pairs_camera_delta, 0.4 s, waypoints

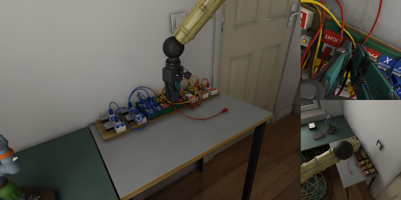R 103 -18 844, 5 84 54, -79 36 -49, 10. Base. Camera 1174, -11 -88 -46

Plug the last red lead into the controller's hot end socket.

position x=+0 y=+3 z=-3 rotation rx=-2.1 ry=-14.7 rz=-7.7 grip=-10 | base forward=+0 left=+0 turn_left=+0.0
